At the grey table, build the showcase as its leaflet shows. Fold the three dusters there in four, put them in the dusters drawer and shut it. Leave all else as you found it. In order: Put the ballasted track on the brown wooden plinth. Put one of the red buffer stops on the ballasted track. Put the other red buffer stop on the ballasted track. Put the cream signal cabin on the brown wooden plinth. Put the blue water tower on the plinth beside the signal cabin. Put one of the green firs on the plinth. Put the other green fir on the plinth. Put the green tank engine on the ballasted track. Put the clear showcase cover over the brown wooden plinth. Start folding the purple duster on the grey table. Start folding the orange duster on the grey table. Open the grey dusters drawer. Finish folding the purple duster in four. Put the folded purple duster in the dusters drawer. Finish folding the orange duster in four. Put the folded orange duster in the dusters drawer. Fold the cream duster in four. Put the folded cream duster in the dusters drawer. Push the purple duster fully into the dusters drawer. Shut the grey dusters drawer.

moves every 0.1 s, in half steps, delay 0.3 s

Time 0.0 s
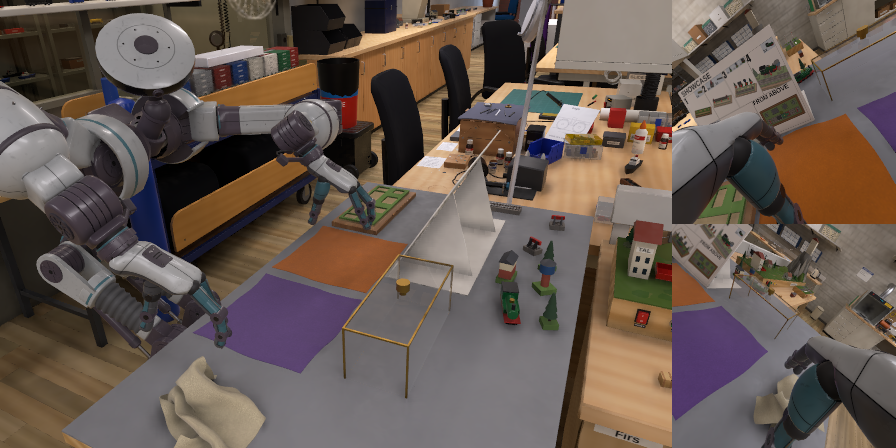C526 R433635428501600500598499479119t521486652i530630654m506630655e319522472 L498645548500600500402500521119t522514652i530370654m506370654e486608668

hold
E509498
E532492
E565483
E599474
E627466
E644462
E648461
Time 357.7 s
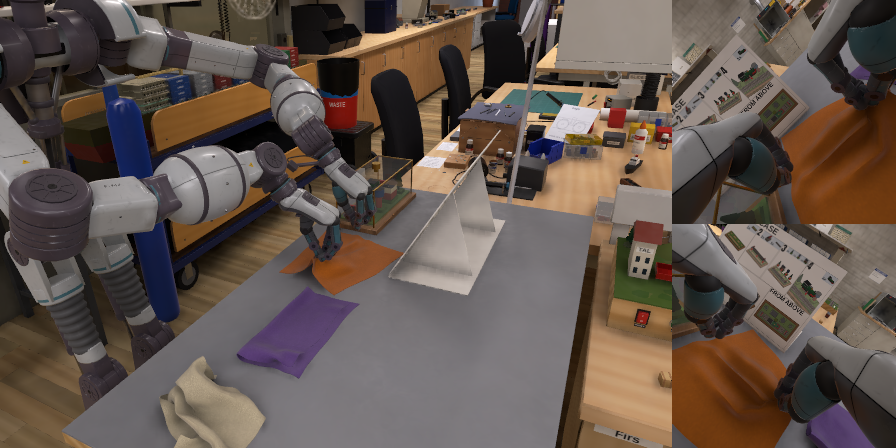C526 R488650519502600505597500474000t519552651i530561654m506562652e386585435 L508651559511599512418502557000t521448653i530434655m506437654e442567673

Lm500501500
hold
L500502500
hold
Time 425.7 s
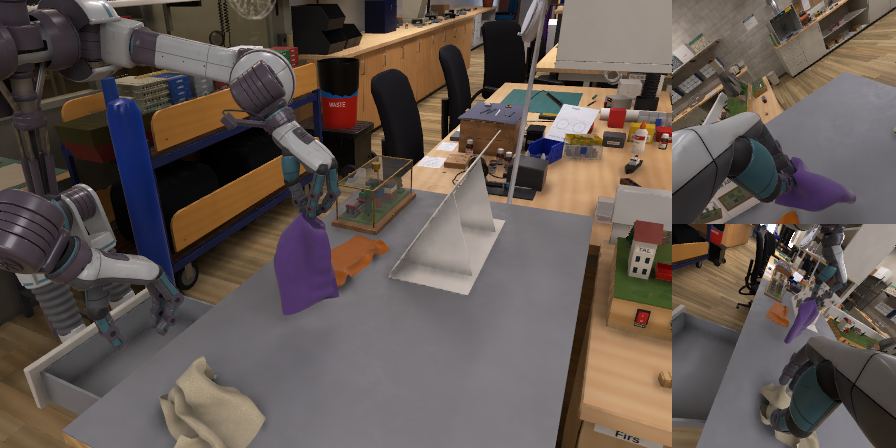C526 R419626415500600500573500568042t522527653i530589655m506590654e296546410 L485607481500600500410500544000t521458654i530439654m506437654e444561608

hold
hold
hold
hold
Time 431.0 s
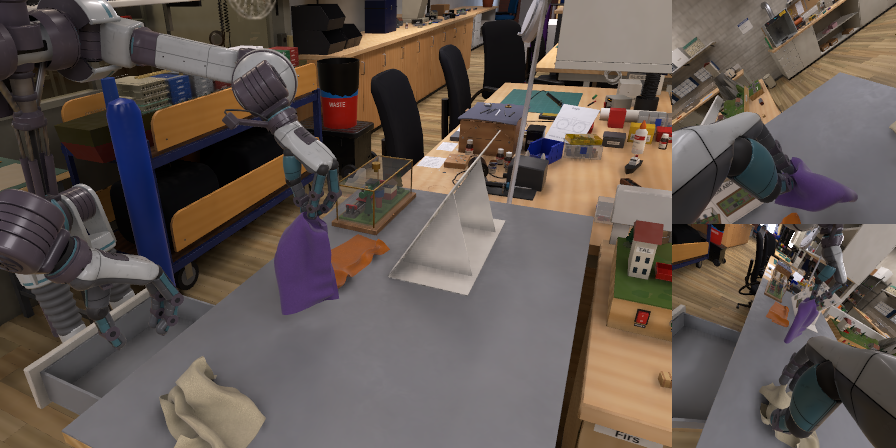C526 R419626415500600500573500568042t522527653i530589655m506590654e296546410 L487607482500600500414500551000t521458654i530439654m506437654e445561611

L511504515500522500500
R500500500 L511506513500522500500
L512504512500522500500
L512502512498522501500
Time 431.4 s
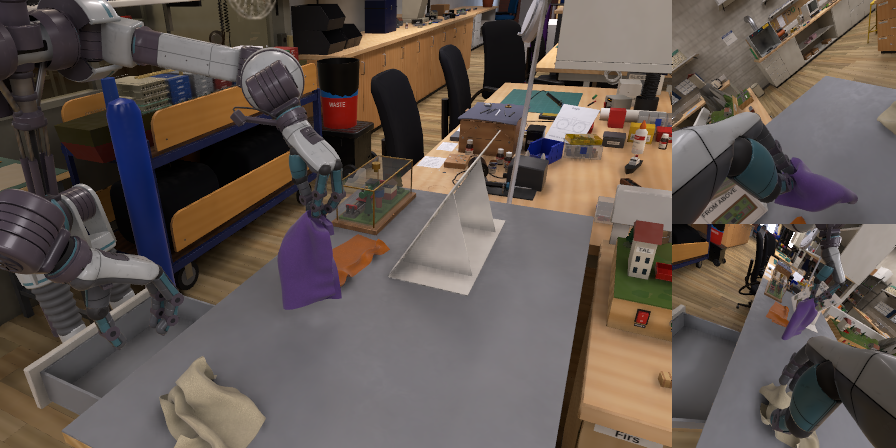C526 R419626415500600500573500568042t522527653i530589655m506590654e296545410 L489608485500600500424500565000t521458654i530439654m506437654e445560616

L511504515498522501500
L511504515500522500500
L511504515500524500500
L511504513500524500500
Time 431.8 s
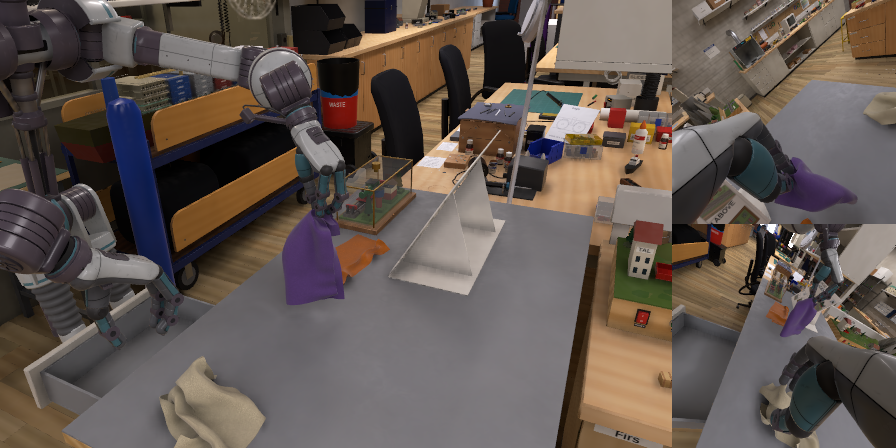C526 R419626415500600500573500568042t522527653i530589655m506590654e296545410 L491609488500600500434500575000t521458654i530439654m506438654e445561620

L511506513500522500500
L511504513501522502500
L511502513499522503500
L511504513498520501500
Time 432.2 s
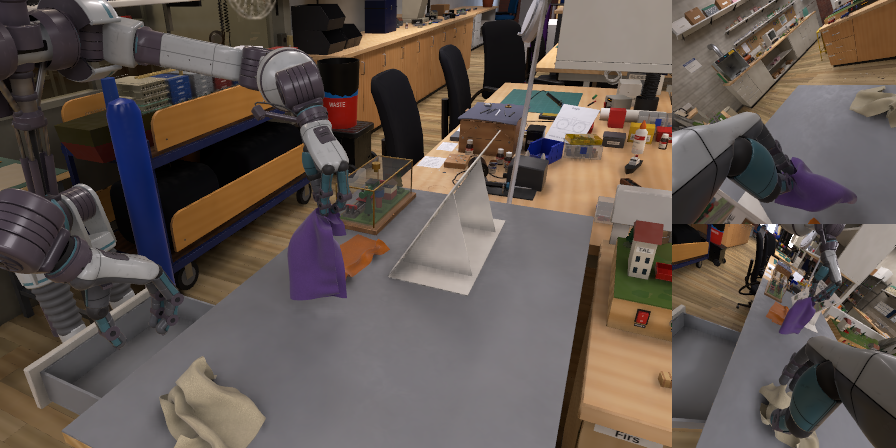C526 R419626415500600500573500568042t522527653i530589655m506590654e296545410 L493610491501600500449500586000t521458654i530439654m506438654e445561622

L508506512500518500500e501498506
L507504510500516500500e502496504
L505500506500512500500
L502502504
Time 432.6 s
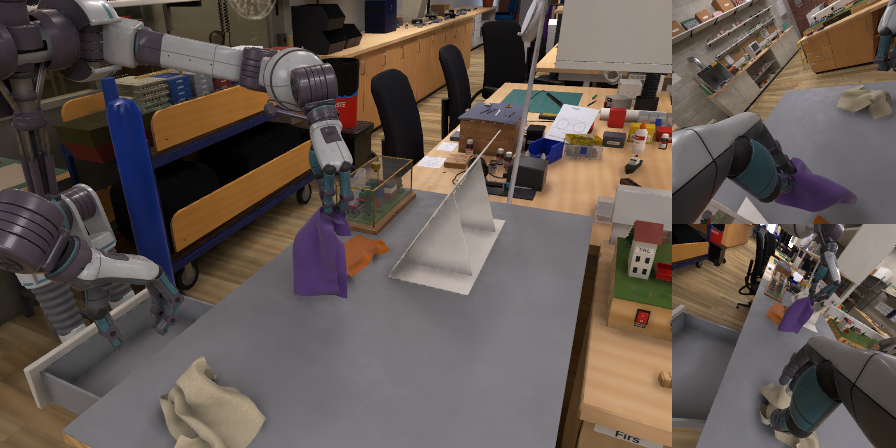C526 R419626415500600500573500568042t522527653i530589655m506590654e296546410 L495611493500600500460500592000t521458654i530439654m506438654e445562624

L501500502500502500500
hold
L500500500
hold
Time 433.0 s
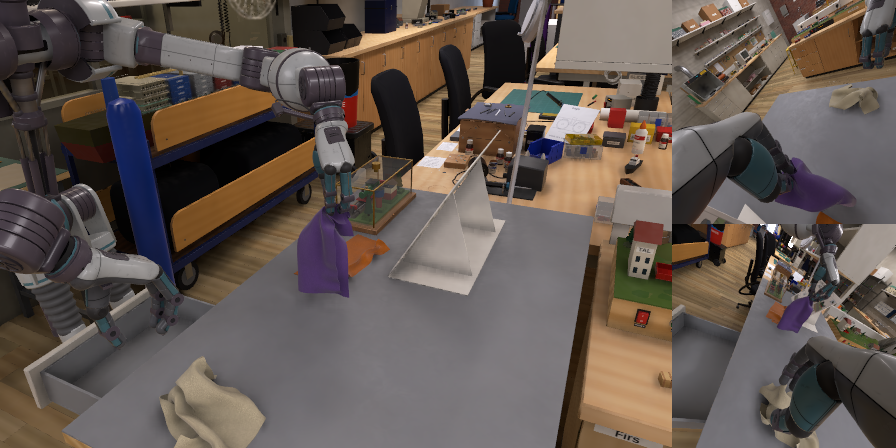C526 R419626415500600500573500568042t522527653i530589655m506590654e296546410 L496611494500600500467500594000t521458654i530439654m506438654e445562624

hold
hold
hold
hold
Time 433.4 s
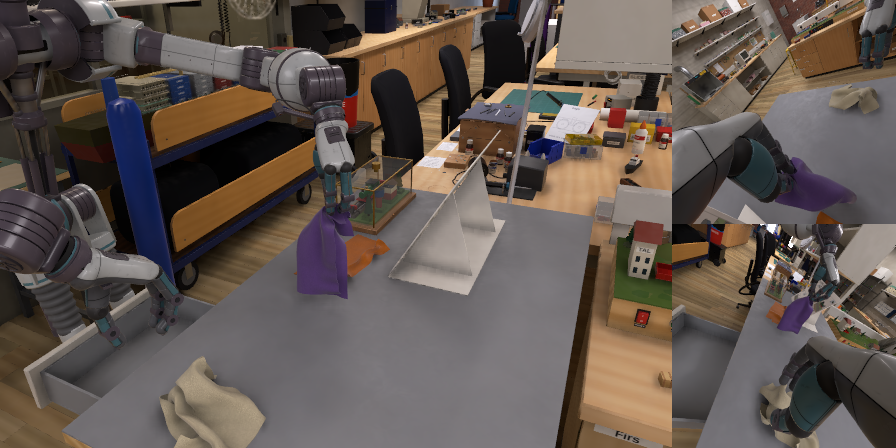C526 R419626415500600500573500568042t522527653i530589655m506590654e296546410 L496611494500600500467500594000t521458654i530439654m506438654e445562624

hold
hold
hold
hold
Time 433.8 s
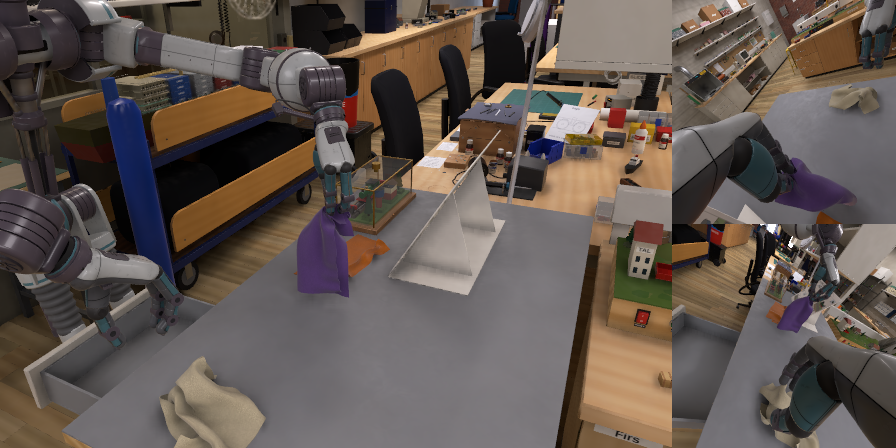C526 R419626415500600500573500568042t522527653i530589655m506590654e296546410 L496611494500600500467500594000t521458654i530439654m506438654e445562624

hold
L497504495
L494510487
L491516480
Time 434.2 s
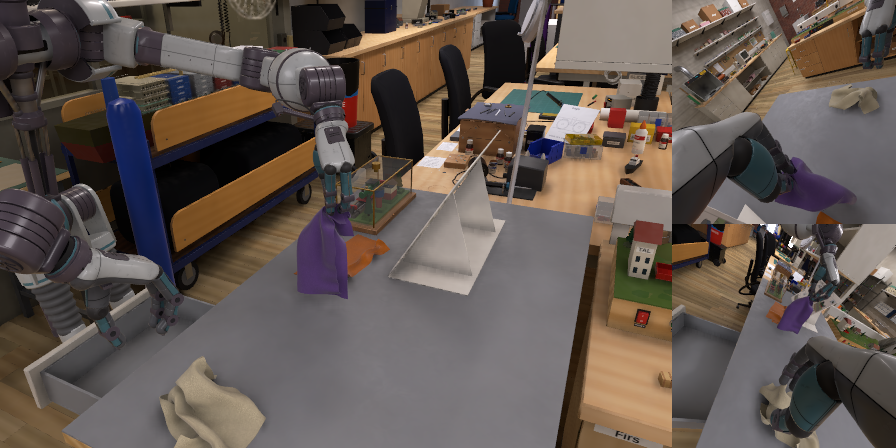C526 R419626415500600500573500568042t522527653i530589655m506590654e296546410 L496611494500600500467500594000t521458654i530439654m506438654e445562624

L489518477
L487520473
L484522470
L484522470500496500500
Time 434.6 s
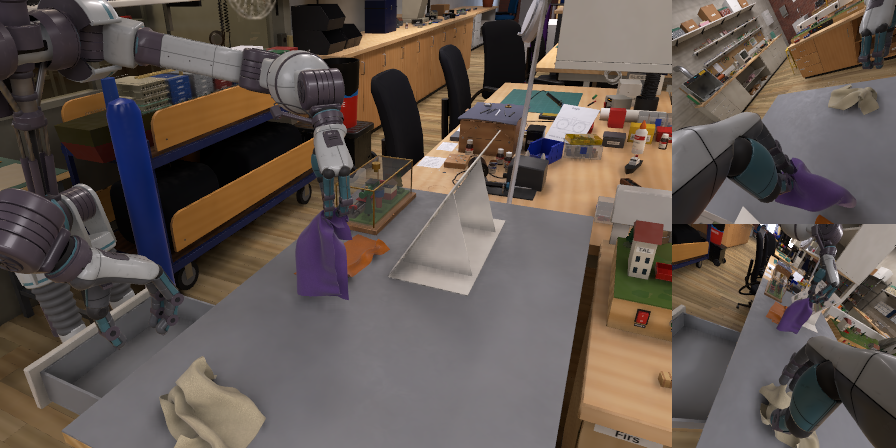C526 R419626415500600500573500568042t522527653i530589655m506590654e296546410 L494614491500600500467500594000t521458654i530439654m506438654e445563621

L484522470500494500500
L483522468500492500500
L482522471500492500500
L482522471500490500500e496502478
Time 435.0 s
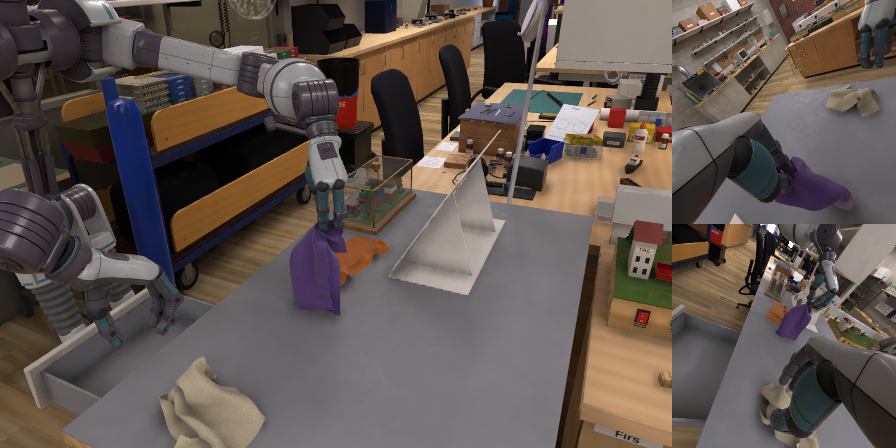C526 R419626415500600500573500568042t522527653i530589655m506590654e296545410 L492618486500600500466500594000t521458654i530439654m506438654e444565616

L482522471500490500500
L484522470499490498500
L483526473500490500500
L482524471500490500500
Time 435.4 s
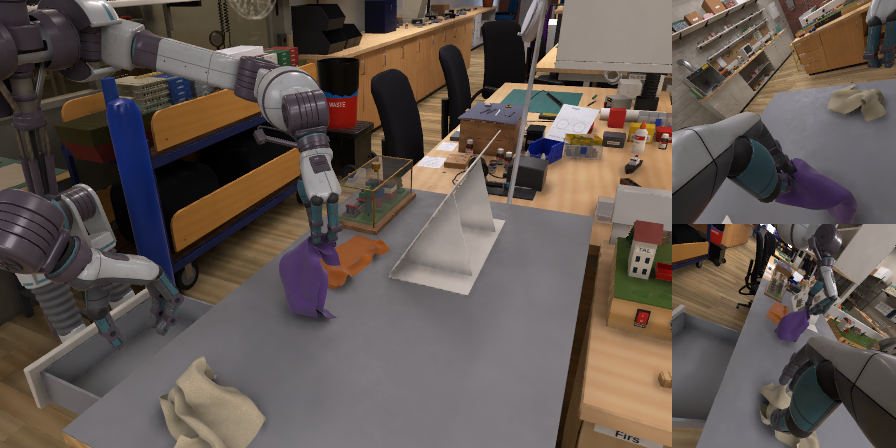C526 R420626415500600500573500568042t522527653i530589655m506590654e296545410 L488622479499600500460500592000t521458654i530439654m506438654e443566611

L484520470499486498500
L481520469499484498500
L479522470502482499500
L482520471502480499500
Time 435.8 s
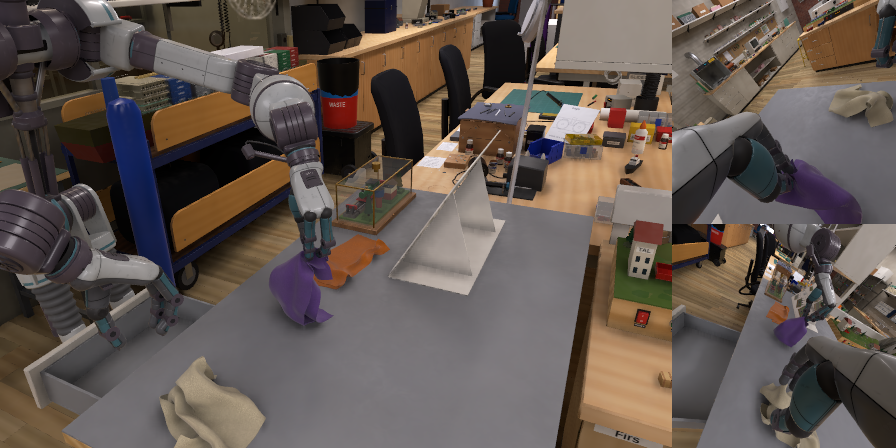C526 R420626415500600500573500568042t522527653i530589655m506590654e296545410 L484627473500600500452500588000t521458654i530439654m506438654e442569606

L481520469500478500500
L482522471500480500500
L483518475499482498500
L486514480499486498500
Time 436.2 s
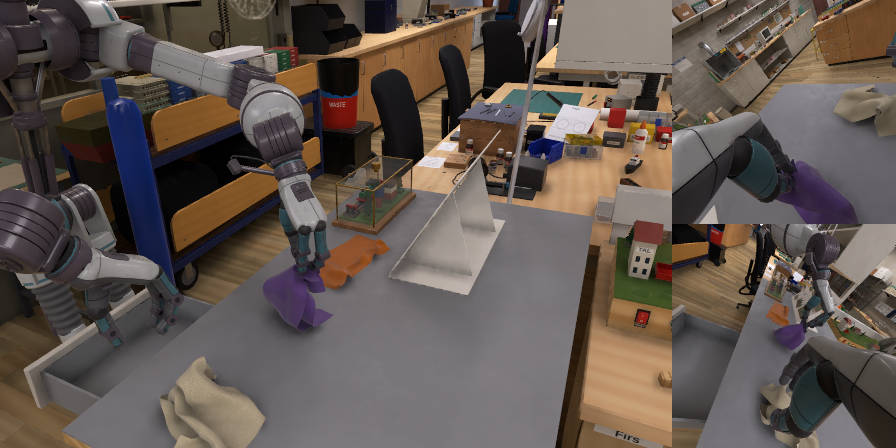C526 R419626415500600500573500568042t522527653i530589655m506590654e296545410 L480631467500600500442500581000t521457654i530439654m506438654e440572600

L489510485500490500500e496500482
L494506492
hold
hold
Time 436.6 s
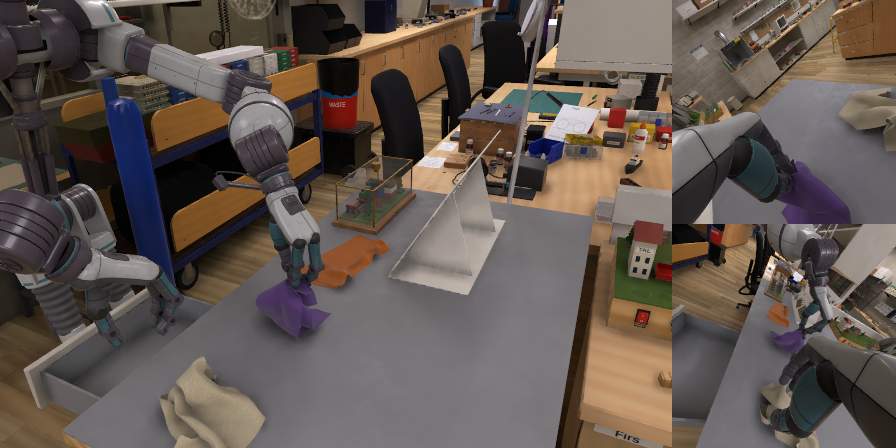C526 R419626415500600500573500568042t522527653i530589655m506590654e296545410 L477635462500600500432500573000t521457654i530439654m506438654e438574595

hold
hold
L497504499500496500500
L493510499500490500500
L488516497500486500500
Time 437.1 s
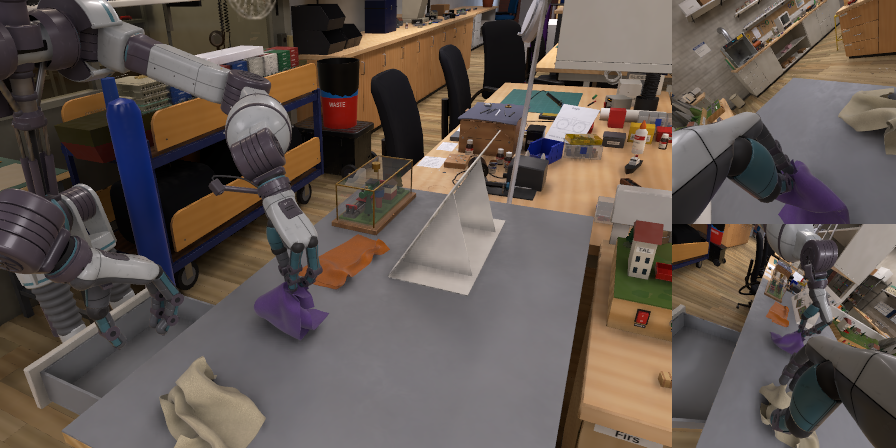C526 R420626415500600500573500568042t522527653i530589655m506590654e296545410 L477635462500600500432500573000t521457654i530439654m506438654e438573595

L486520498500482500500
L486522498499480498500
L485524501501478497500
L489524505502480499500
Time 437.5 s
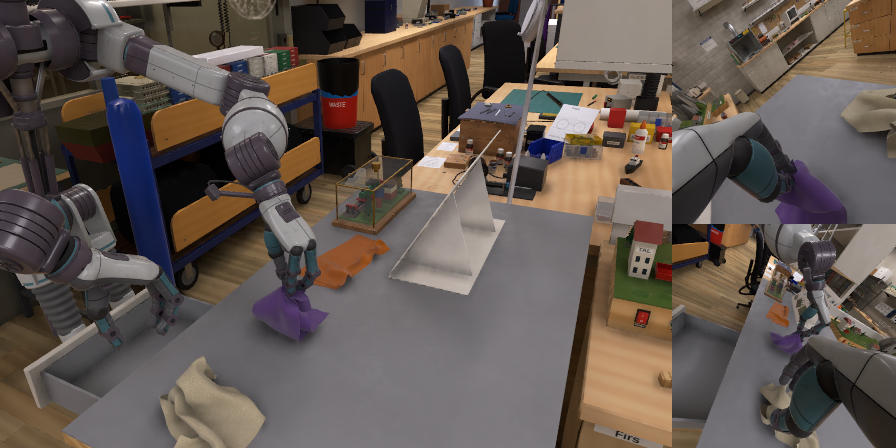C526 R419626415500600500573500568042t522527653i530589655m506590654e296545410 L475638462499600500425500566000t521457654i530439654m506438654e437575593

L494522512500482500500
L499522521500484500500
L500522524500484500500
L503520525502484499500
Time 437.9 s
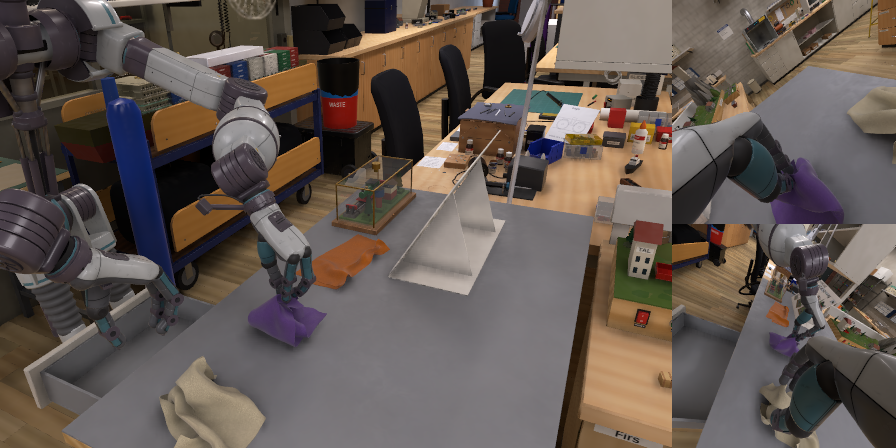C526 R419626415500600500573499568042t522527653i530589655m506590654e296545410 L473643463500600500416500554000t521457654i530439654m506438654e435579592

L502518523500486500500e501506511
L504520522500488500500
L505520524500492500500
L506522526502492499500
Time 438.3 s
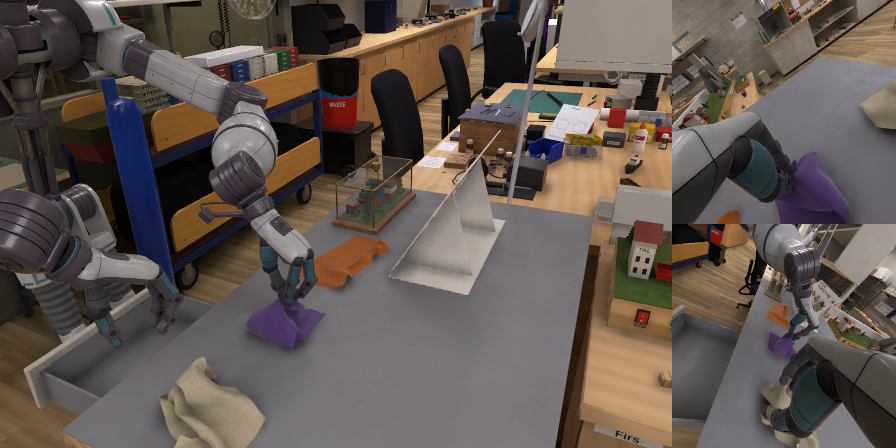C526 R419626415500600500573500568042t522527653i530589655m506590654e296545410 L473647468500600500411500545000t521457654i530439654m506438654e434582595

L508520525502492499500
L506518522500494500500
L503516521500494500500
L501514517
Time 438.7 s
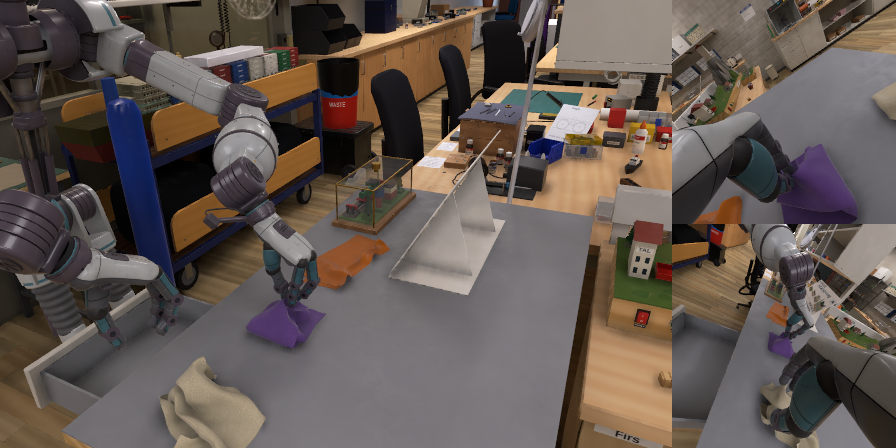C526 R419626415500600500573500568042t522527653i530589655m506590654e296545410 L474651473501600500408500540000t521457654i530439654m506438654e434584598

L503510512500496500500
L503506507
hold
hold
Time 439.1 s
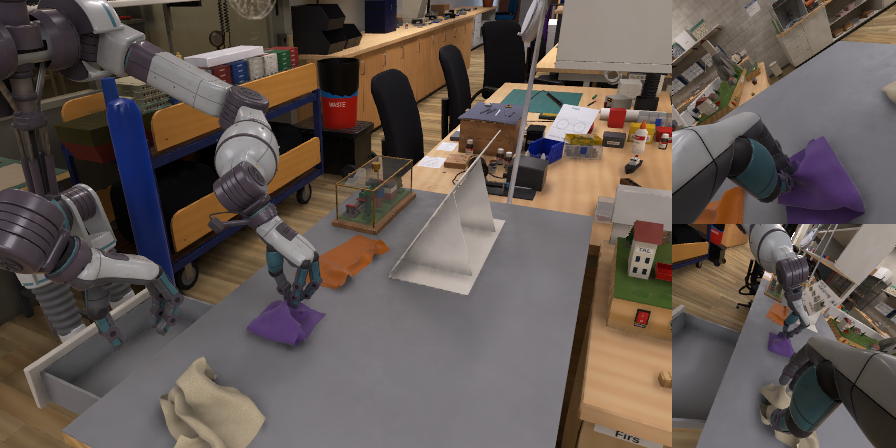C526 R419626415500600500573500568042t522527653i530589655m506590654e296545410 L475654476500600500407500537000t521457654i530439654m506438654e434586600

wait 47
L500504500
L497508499
L497512499
L497514499
L496516502
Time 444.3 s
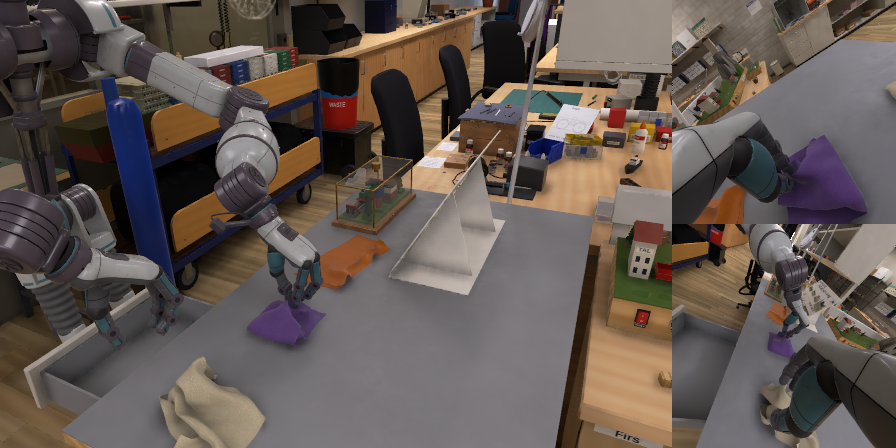C526 R419626415500600500573500568042t522527653i530589655m506590654e296545410 L475655476500600500407500537000t521457654i530439654m506438654e434586600

L494516501501500502500
L492514502
L490512503e501500502
L491512504
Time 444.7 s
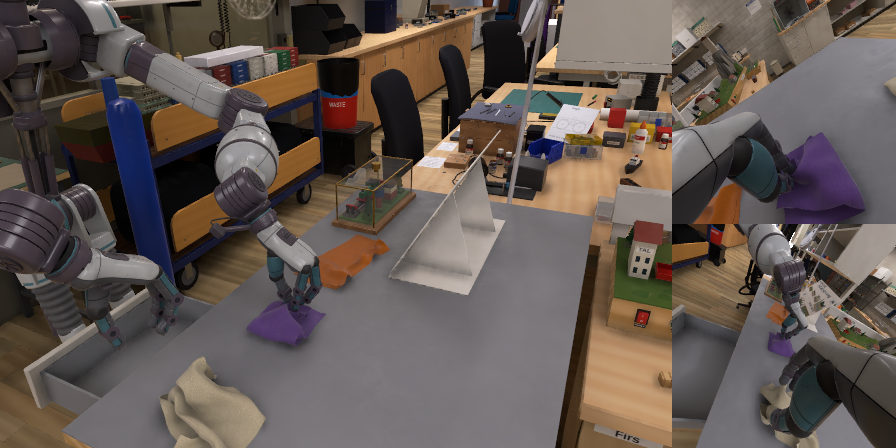C526 R419626415500600500573500568042t522527653i530589655m506590654e296545410 L474658476500600500407500537000t521457654i530439654m506438654e433588600

L495508503
L498506501
hold
L500502500
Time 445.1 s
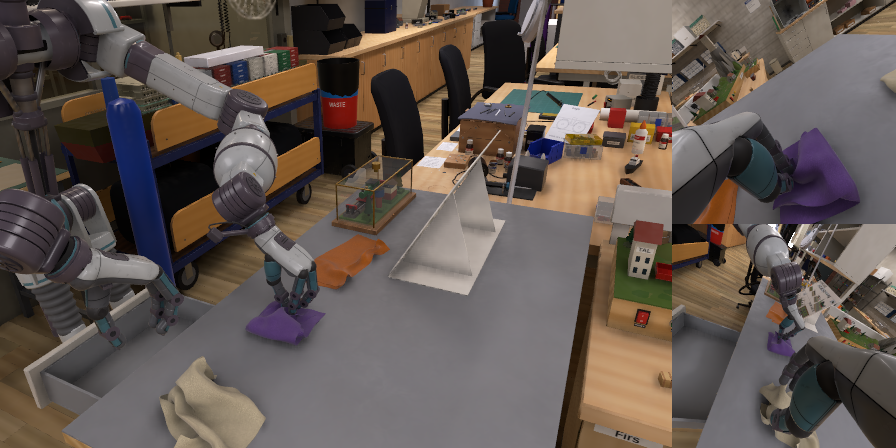C526 R419626415500600500573500568042t522527653i530589655m506590654e296545410 L472660477500600500407500537000t521457654i530439654m506438654e433588601

hold
hold
L500502500
L500504500
hold
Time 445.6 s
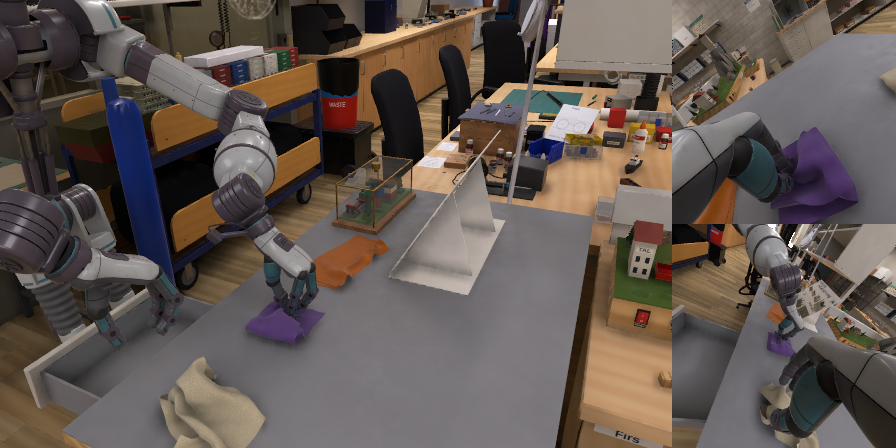C526 R419626415500600500573500568042t522527653i530589655m506590654e296545410 L472660477500600500407499537000t521457654i530439654m506438654e433588601

hold
L500500500
hold
L500502500
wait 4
Lt502483495i500508497m500501499
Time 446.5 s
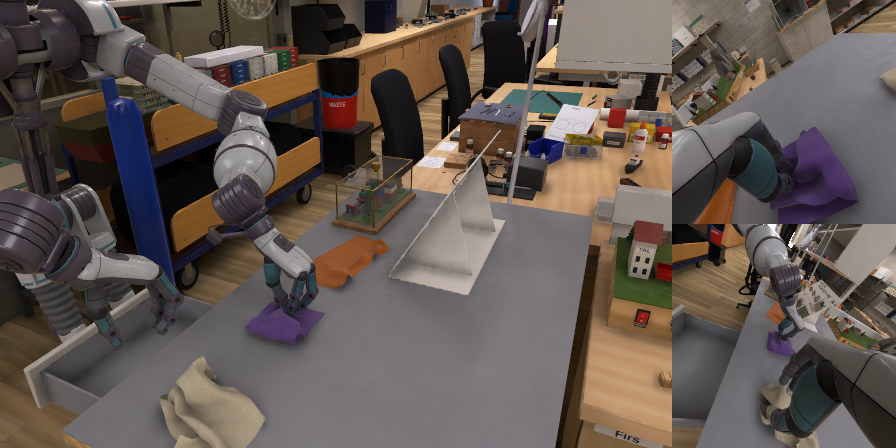C526 R419626415500600500573500568042t522527653i530589655m506590654e296545410 L472661477500600500407499537000t521457654i530439654m506438654e433589601

Lt501497498i500489502m500488501
Lt501514500i500474501m500480501
Lt501521500i500469500m500475501
Li500474498m500484500
Lt500510500i500481497m500487500
Li500493499
Li500501500
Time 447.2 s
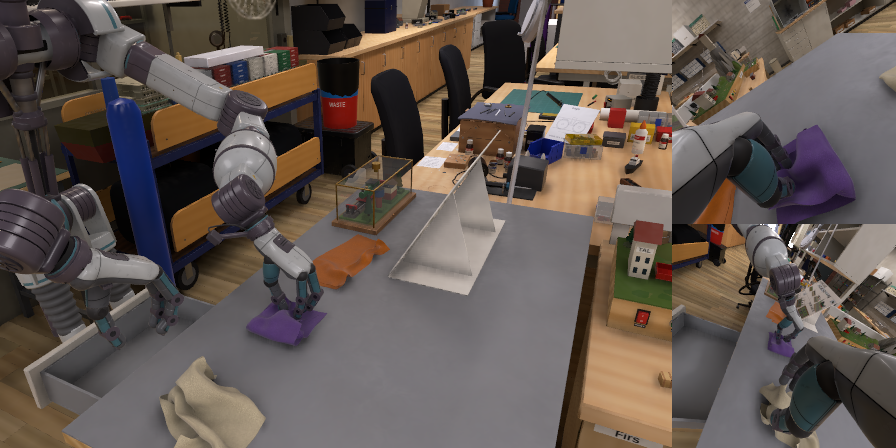C526 R419626415500600500573500568042t522527653i530589655m506590654e296545410 L472661477500600500407499537036t521472653i530415655m506416654e433589601

Lm500499500
hold
L500502500
hold
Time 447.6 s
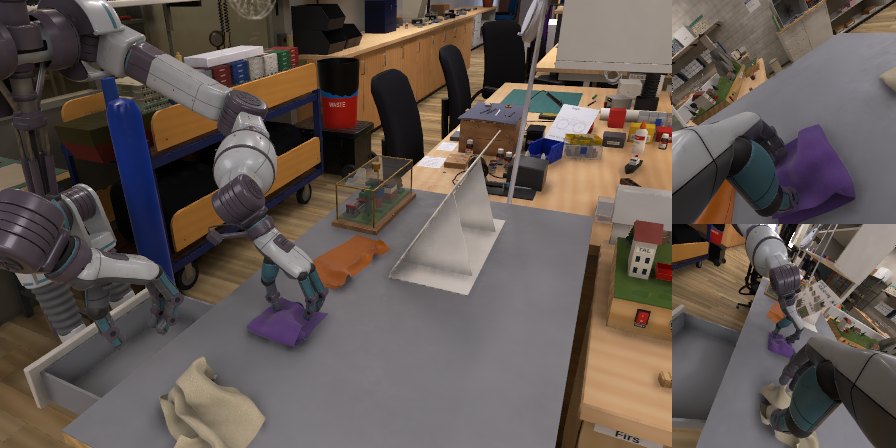C526 R419626415500600500573500568042t522527653i530589655m506590654e296545410 L472661477500600500407499537051t521477653i530406654m506407654e433589601

L500504500
hold
L500504500
hold
